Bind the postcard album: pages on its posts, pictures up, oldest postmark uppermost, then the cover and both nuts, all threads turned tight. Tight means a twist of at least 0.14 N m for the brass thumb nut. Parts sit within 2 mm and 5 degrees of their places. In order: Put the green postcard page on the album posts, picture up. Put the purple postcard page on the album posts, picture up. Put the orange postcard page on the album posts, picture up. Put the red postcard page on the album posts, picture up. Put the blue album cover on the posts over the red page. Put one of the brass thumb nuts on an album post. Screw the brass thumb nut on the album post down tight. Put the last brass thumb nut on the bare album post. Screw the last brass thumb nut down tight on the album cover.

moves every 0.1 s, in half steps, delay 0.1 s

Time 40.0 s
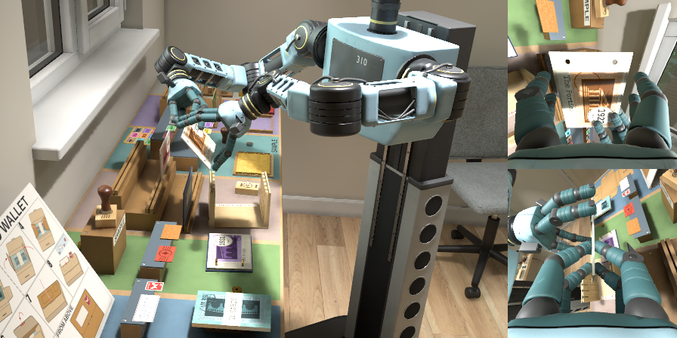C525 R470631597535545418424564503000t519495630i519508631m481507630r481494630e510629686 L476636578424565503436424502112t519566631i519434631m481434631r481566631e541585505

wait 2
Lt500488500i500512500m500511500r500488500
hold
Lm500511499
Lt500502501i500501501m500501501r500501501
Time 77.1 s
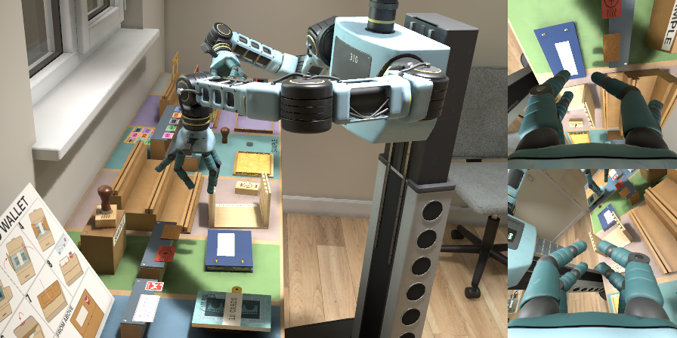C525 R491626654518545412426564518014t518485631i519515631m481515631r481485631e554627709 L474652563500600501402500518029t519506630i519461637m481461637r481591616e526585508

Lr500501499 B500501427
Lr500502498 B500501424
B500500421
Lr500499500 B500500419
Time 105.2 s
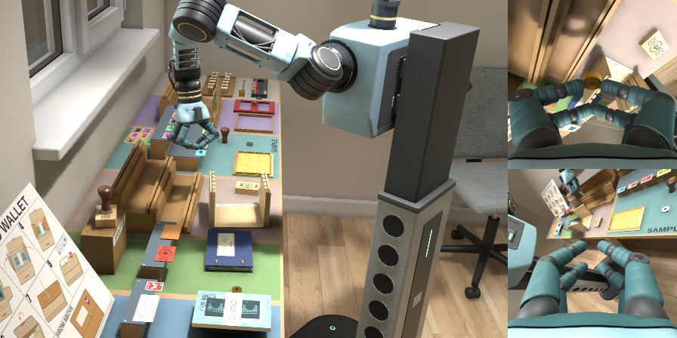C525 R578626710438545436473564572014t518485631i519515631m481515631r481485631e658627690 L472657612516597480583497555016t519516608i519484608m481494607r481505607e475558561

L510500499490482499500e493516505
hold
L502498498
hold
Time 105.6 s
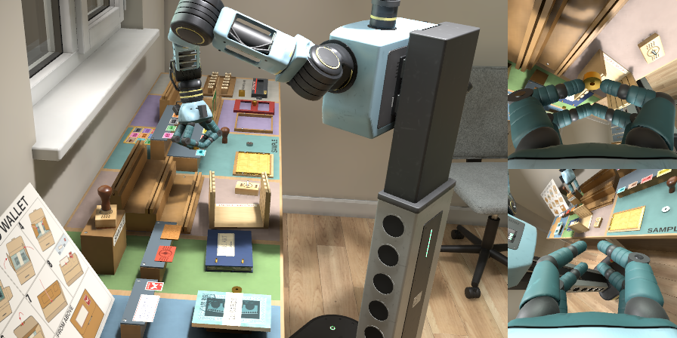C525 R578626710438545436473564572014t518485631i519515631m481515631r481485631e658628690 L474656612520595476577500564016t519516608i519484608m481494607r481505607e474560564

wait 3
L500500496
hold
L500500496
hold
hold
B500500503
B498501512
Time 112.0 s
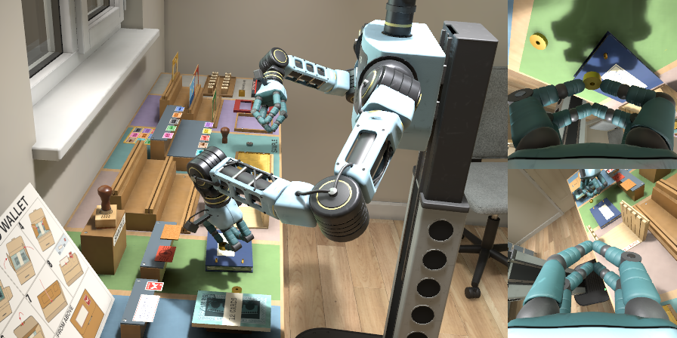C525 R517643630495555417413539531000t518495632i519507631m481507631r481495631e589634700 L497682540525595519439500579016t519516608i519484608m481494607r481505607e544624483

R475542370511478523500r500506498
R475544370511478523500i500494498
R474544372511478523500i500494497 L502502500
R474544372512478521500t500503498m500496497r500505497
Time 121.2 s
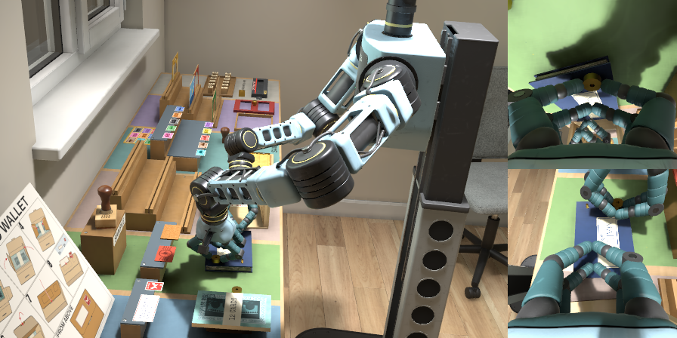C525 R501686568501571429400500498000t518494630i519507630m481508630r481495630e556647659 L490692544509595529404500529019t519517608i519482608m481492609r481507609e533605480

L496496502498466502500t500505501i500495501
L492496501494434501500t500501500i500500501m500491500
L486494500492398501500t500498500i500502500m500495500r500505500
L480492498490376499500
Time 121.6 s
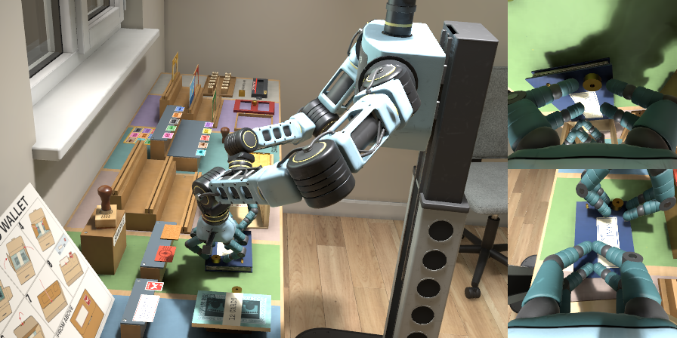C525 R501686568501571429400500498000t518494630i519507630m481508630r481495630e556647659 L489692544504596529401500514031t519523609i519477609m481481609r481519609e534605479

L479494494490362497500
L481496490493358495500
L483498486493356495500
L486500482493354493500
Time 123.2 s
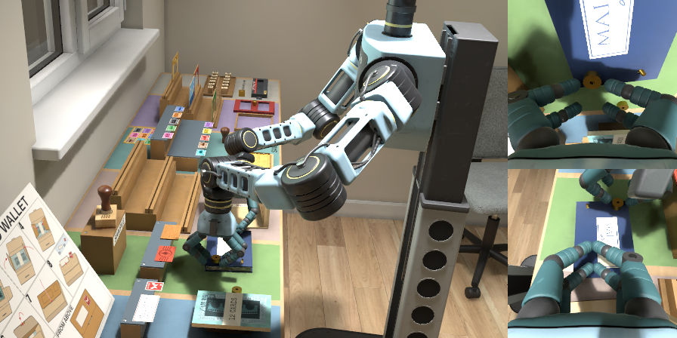C525 R501686568501571429400500498000t518494630i519507630m481508630r481495630e556647659 L488691533498598483599500486027t519521609i519478609m481478609r481522609e532614484

L523498513498354502500
Ri500496499 L520500516498356502500
L516498520498356500500e508510501
L511500523500356500500
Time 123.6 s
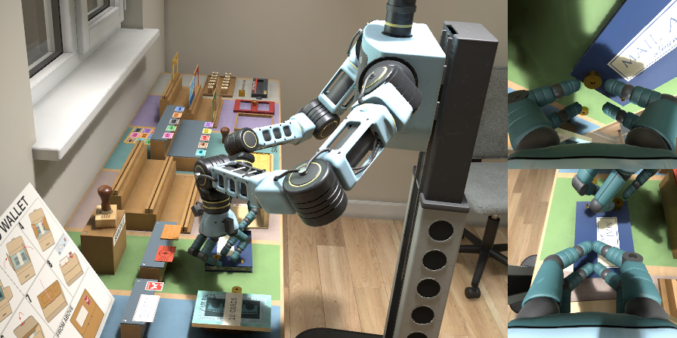C525 R501686568501571429400500498000t518494630i519507630m481508630r481495630e556647659 L492691535513598487570500572027t519521609i519478609m481478609r481522609e533618485

L507502525500354500500
L503506525500358500500
L499508522500370500500
Rr500503499 L496508518498388500500
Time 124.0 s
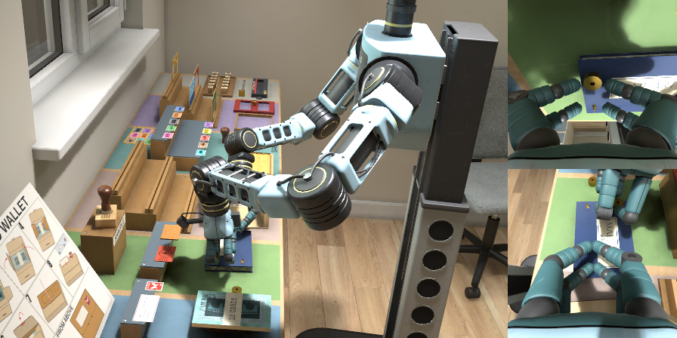C525 R501686568501571429400500498000t518493630i519506631m481508630r481495630e556647659 L494692539518598501494500600027t519521609i519478609m481478609r481522609e536619485

L497506512498424500500
hold
hold
hold
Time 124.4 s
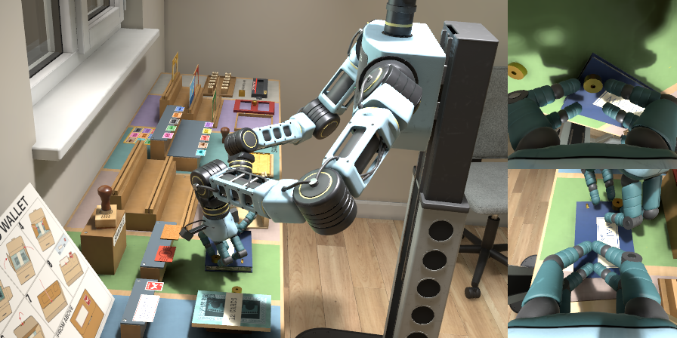C525 R501686568501571429400500498000t518493630i519506631m481508630r481495630e556647659 L493693541515598509446501584027t519521608i519478609m481478609r481522609e538621485

Ri500497498 Lt500501501
L502500502500500500500
hold
Lt500496501i500505500m500505500r500495500
hold
L502500500500500500500t500495500i500505500r500495500
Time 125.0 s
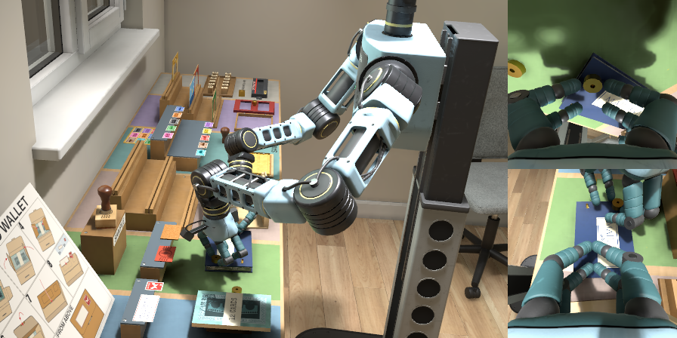C525 R501686568501571429400500498000t518493630i519507630m481508630r481495630e556647659 L493693542515598509445501584025t519521609i519479609m481479609r481521609e538621484

Lt500495500i500504500m500505500r500495500
Lt500499499i500503499m500502499r500498499
Lt500497497i500506496m500506496r500494496
Lt500494495i500510492m500508493r500492493
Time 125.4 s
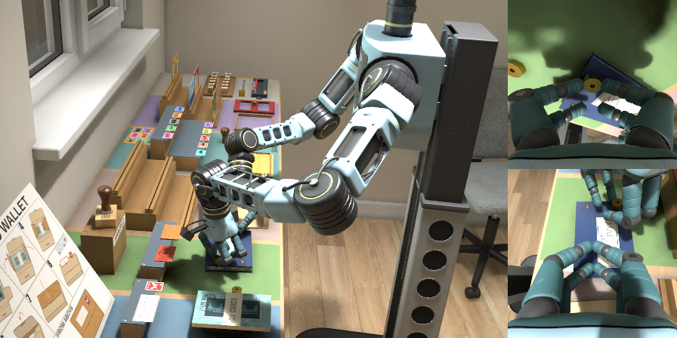C525 R501686568501571429400500498000t518493630i519507630m481508630r481495630e556647659 L493693542515598509445501584017t519517609i519483609m481485608r481515608e538621484

Li500510493m500508494r500492494
Ri500497499 L504500498500518500500t500495498i500507497m500503499r500497499
L505498494500550500500t500497499i500504499m500497503r500503503
L507498489500586500500e483490504
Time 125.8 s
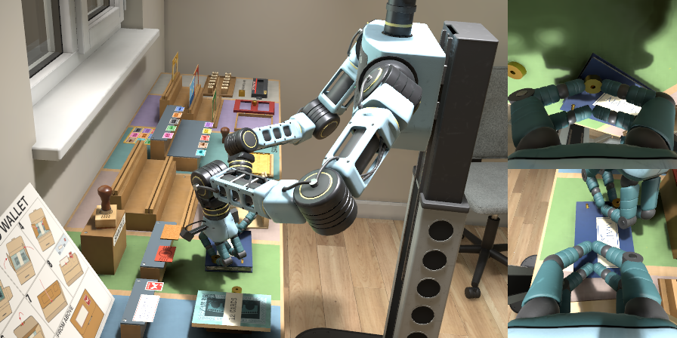C525 R501686568501571429400500498000t518493630i519507630m481508630r481495630e556647659 L493693541515598509447501585015t519516608i519485608m481492603r481508603e538621484

L506500483500618500500t500497499e479488506
L502500478500636500500m500499501r500501501e479488506
L499500476500646498500t500495498i500506496m500502499r500498499e481488506
L495500477500648498500t500495497i500508495r500497498
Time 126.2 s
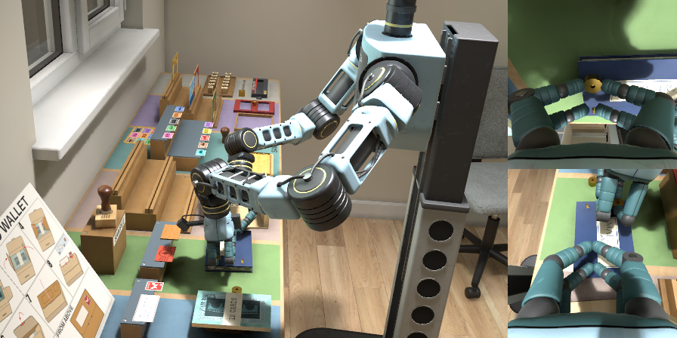C525 R501686568501571429400500498000t518494630i519507630m481508630r481495630e556647659 L494693538517599497513501599016t519516608i519484608m481488606r481511606e535619485

L488500479500650498500t500494497m500504498r500496498
L484500482500650498500i500509495m500503498r500497498
L481500488500650500500t500494496i500509494m500503498
L479500492500648500500t500494497i500509495m500501500
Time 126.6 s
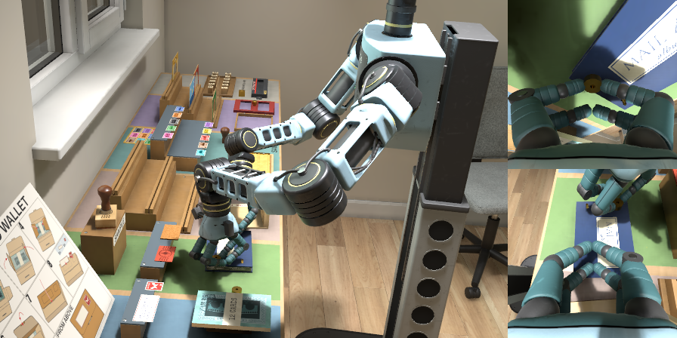C525 R501686568501571429400500498000t518494630i519507630m481508630r481495630e556647659 L491693534510598485584500555015t519516608i519485608m481492604r481508604e533617486

L478500498500648500500t500495498i500508496m500499501r500501501e493480493
L478500501500650498500i500507496e495478491
L477500507500650498500t500496498m500498501r500502501e497478490
L479500512500650500500i500506497m500498501r500502501e501480490
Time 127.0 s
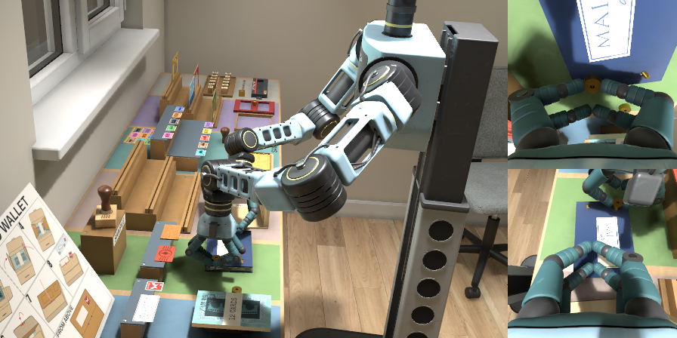C525 R501686568501571429400500498000t518494630i519507630m481508630r481495630e556647659 L487693534496599483596500473015t519516608i519484608m481492605r481508605e532614484

Ri500496499 L482500516500650500500e503480488
L486500520500650500500e503480488
L491500523500650500500
L495500526500650500500i500507496
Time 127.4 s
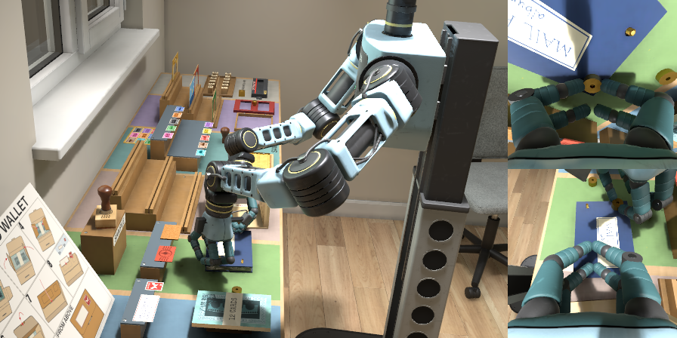C525 R501686568501571429400500498000t518493630i519507630m481508630r481495630e556647659 L484693536486599491552500414015t519516608i519484608m481490605r481510605e533611483

L501500526500650500500m500501500r500499500
L507500525500650500500
L511500523502650500500
L516500522502650500500
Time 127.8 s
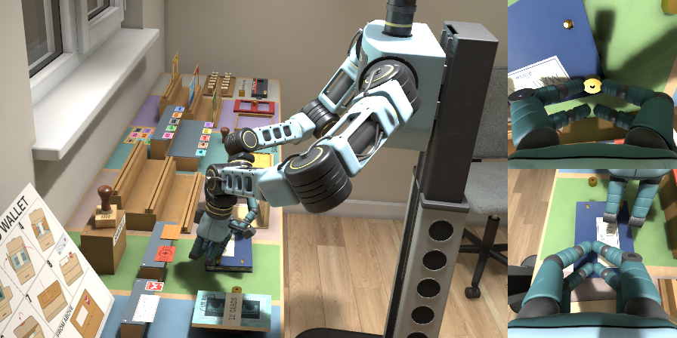C525 R501686568501571429400500498000t518493630i519506631m481508630r481495630e556647659 L484693541485599506459500409015t519516608i519484608m481491605r481509605e533608481

L520500518502650502500
L523500513502650502500e490488503
L525500509502650500500m500499500r500501500e485488506
L526500503502642500500
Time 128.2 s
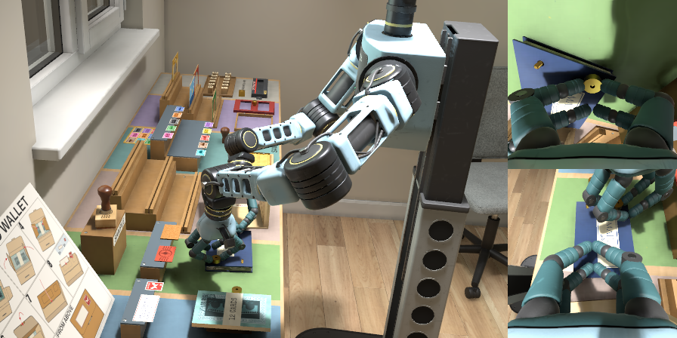C525 R501686568501571429400500498000t518493630i519506631m481508630r481495630e556647659 L487693544495599516404500471015t519516608i519484608m481491605r481509605e533606480

Ri500497498 L522500499502628500500
Rm500498499 L518500498500598500500
L512500497500560500500
L506500499m500501500r500499500
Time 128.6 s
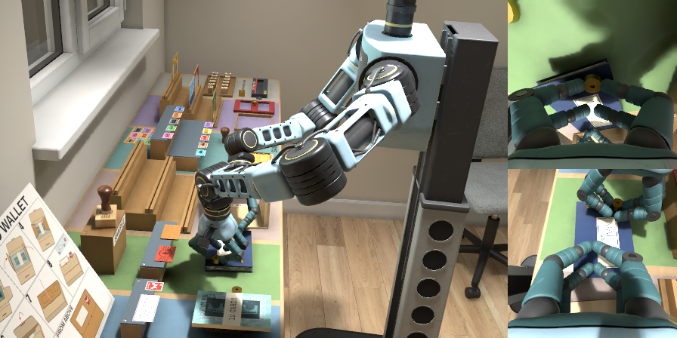C525 R501686568501571429400500498000t518493630i519507630m481508630r481495630e556647659 L490693544506599516406500534015t519516608i519484608m481490605r481510605e531605482

Ri500497499r500502499 Lm500501499
Lt500495497i500508495r500499499
Li500508496
Lt500496498i500506497
Lt500499499i500502499r500500501
L502500502500502500500t500501500i500499500m500499501r500501501
Lt500503500i500497500m500496501r500504501
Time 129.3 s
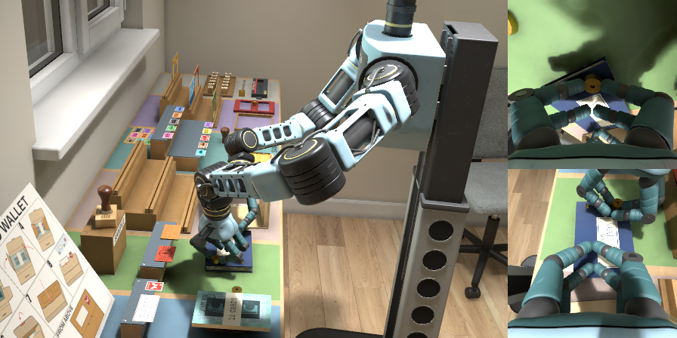C525 R501686568501571429400500498000t518494630i519507630m481508630r481495630e556647659 L491693543508599515411500545015t519516608i519484608m481491605r481509605e530605482

L500498502500494500500t500505500i500495500m500494501r500506500
L496496504500464500500t500506500i500493500m500491502r500510502
L489494505500430500500t500506501i500493501m500492503r500509503
L485492504500396500500t500502501i500498501m500493503
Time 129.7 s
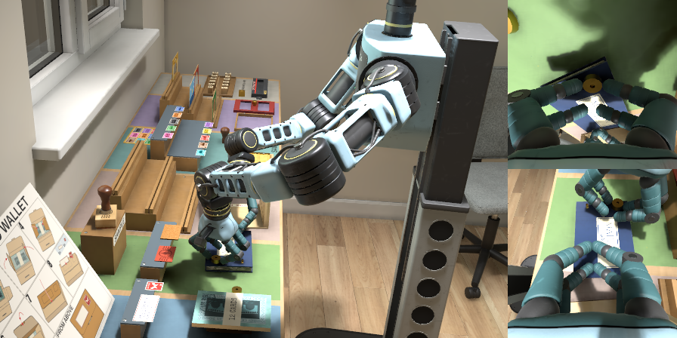C525 R501686568501571429400500498000t518494630i519507630m481508630r481495630e556647659 L491693543508599515410501543022t519520608i519481608m481487606r481513606e530605482

L480490502500372500500t500499501r500504502
L478490498500358502500i500502500e509498493
L479494494500354502500
Rm500497499 L481498488500352502500
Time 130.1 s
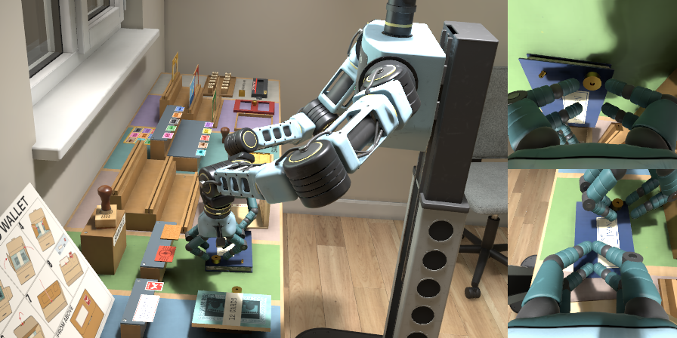C525 R501686568501571429400500498000t518494630i519507630m481508630r481495630e556647659 L487692544496599516403500475028t519522609i519478609m481479609r481521609e532606480

L484500484500350500500
L488498481500350502500
Rr500503499 L492498479500350502500
L497498477500350502500
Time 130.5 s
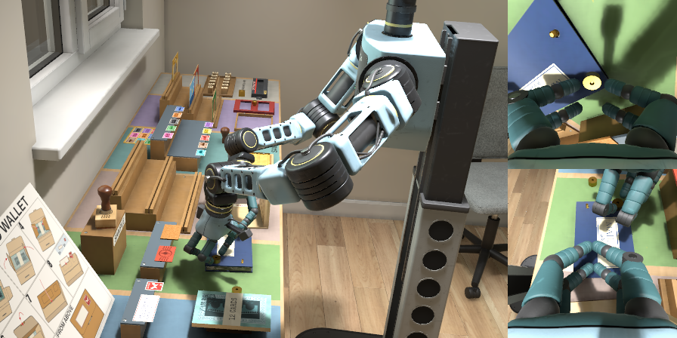C525 R501686568501571429400500498000t518494630i519507630m481508630r481495630e556647659 L484691541485599507455500411027t519522609i519478609m481479609r481521609e533607480

L503498476500350502500e493514511
Rt500503499 L509500477500350502500
L512498479498350502500
L518500484498350500500
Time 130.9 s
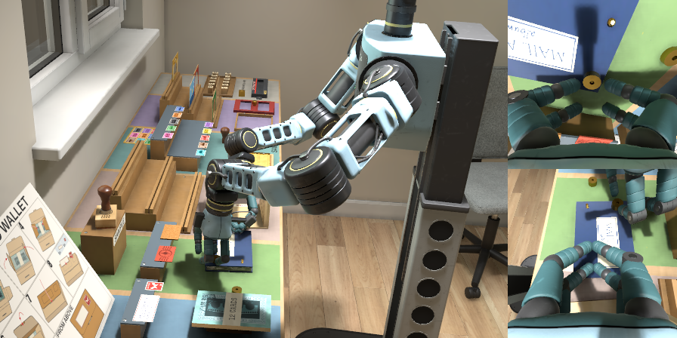C525 R501686568501571429400500498000t518494630i519507630m481508630r481495630e556647659 L484691536484599493538500407027t519522609i519478609m481479609r481521609e533610482

L522498486498350500500
L525498491500350500500
L527498495498350502500e497516512
L528500501498350502500e497514510
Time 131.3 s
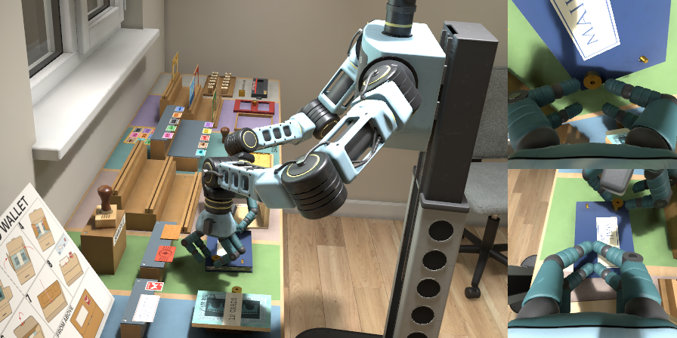C525 R501686568501571429400500498000t518494630i519507630m481508630r481495630e556647659 L486691534494598484591499459027t519522609i519478609m481479609r481521609e532613484

L525500507498350502500
L525500513500350500500
L522498517500350500500
L518498520500352500500
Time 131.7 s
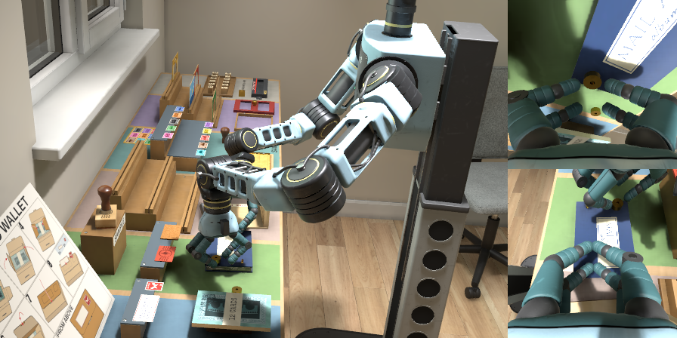C525 R501686568501571429400500498000t518494630i519507630m481508630r481495630e556647659 L491691534507598484591500542027t519522609i519478609m481479609r481521609e532616485

L513498524498352500500
L507502525498352500500e512510497
L503506527498352500500e513508495
Rt500502499 L499508524500364500500
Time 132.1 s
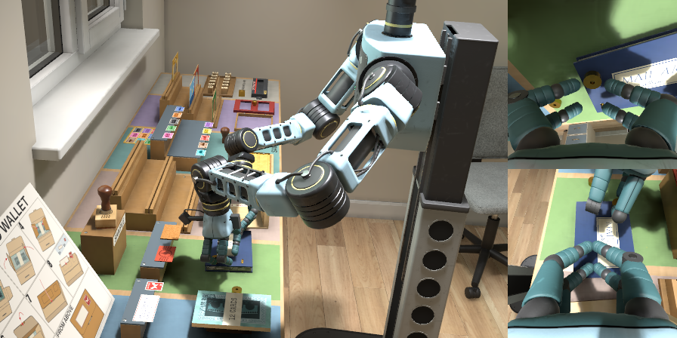C525 R501686568501571429400500498000t518494630i519507630m481508630r481495630e556647659 L494691537517598495528500596027t519522609i519478609m481479609r481521609e535618485

L496508520500384500500
L496506514500422500500
hold
hold
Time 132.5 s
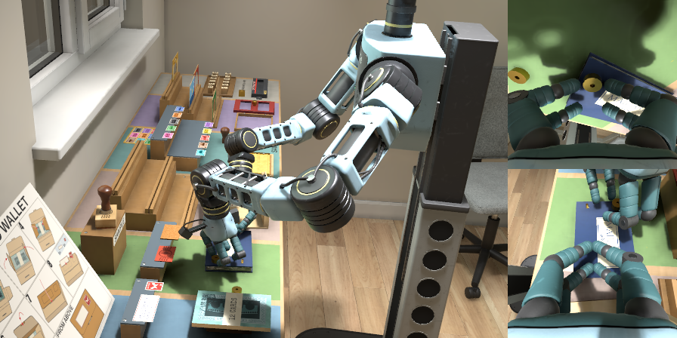C525 R501686568501571429400500498000t518494630i519507630m481508630r481495630e556647659 L493693541516598508451500587027t519521609i519478609m481479609r481521609e537620484

hold
hold
hold
Lt500496500i500505500m500505500r500495500
hold
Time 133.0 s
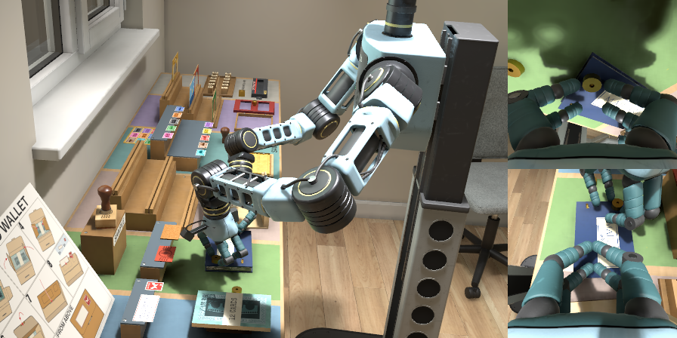C525 R501686568501571429400500498000t518494630i519507630m481508630r481495630e556647659 L493693542515598510445500583026t519521609i519478609m481479609r481521609e537620484

Lt500495500i500505500
Lt500496500i500505500m500504500r500496500
Lt500499499i500501499m500501499r500499499
Lt500497498i500505497m500505497r500495497
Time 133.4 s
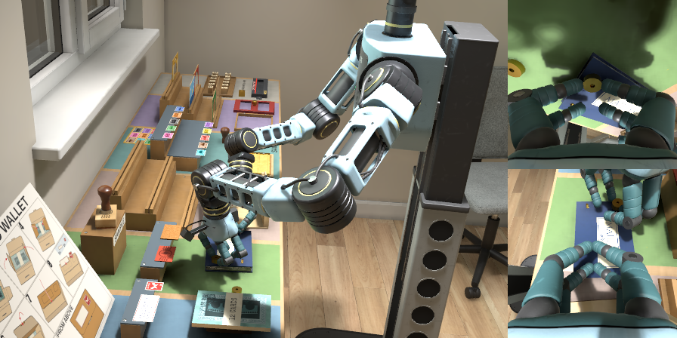C525 R501686568501571429400500498000t518494630i519507630m481508630r481495630e556647659 L493693542515598509445500583018t519516609i519483609m481484609r481516609e537620484

Lt500495496i500509494m500508494r500492494
Lt500494496i500510494m500509494r500491494
L504500498500518500500t500493496i500511494m500507496r500493496
L505498493500550500500
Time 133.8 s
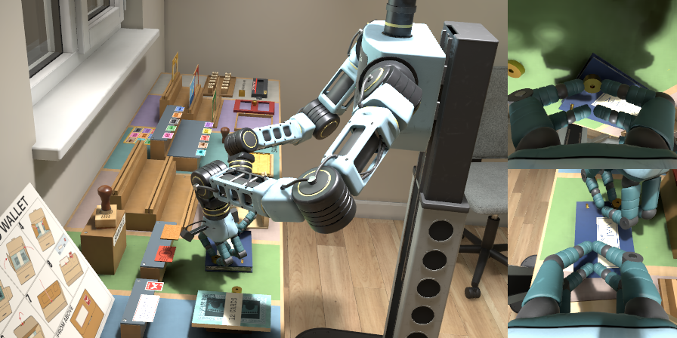C525 R501686568501571429400500498000t518494630i519507630m481508630r481495630e556647659 L493693542515598509445500584016t519516607i519484608m481491604r481509604e537620484

L508498487500586500500t500493497m500502500r500498500
L506500481500618500500m500501501r500499501
L502500478500636500500t500494497i500509495
L499500478500646500500i500508496m500500501r500500501e479486508
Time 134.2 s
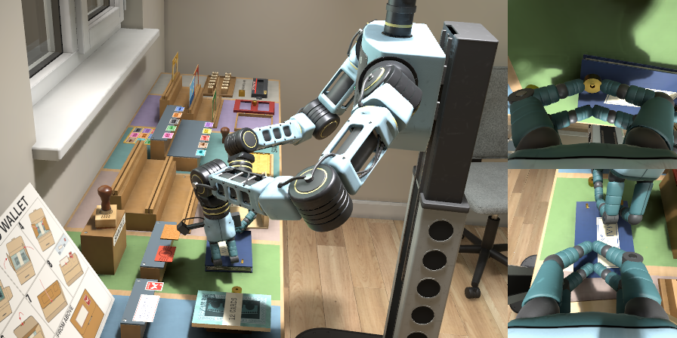C525 R501686568501571429400500498000t518494630i519507630m481508630r481495630e556647659 L494693539517598501492500600015t519515608i519484608m481493604r481507604e536619485

L495500477500648498500t500495498i500507497m500499501r500501501
L488500479500650498500t500496498i500506497m500498501r500502501
L484500482500650498500
L481500488500650500500t500496498i500505497m500498501r500502501
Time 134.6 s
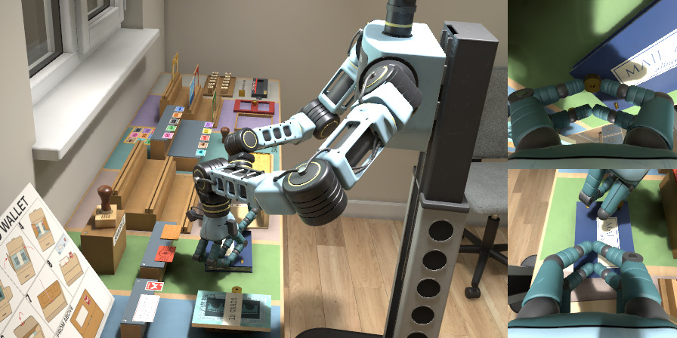C525 R501686568501571429400500498000t518494630i519507630m481508630r481495630e556647659 L492693535513598488570500572015t519516608i519484608m481492605r481508605e533617486

L479500492500650500500
L476500497500650500500
L475500503500650498500i500506497e495480493
L477500507498650500500m500501500r500499500e495478491
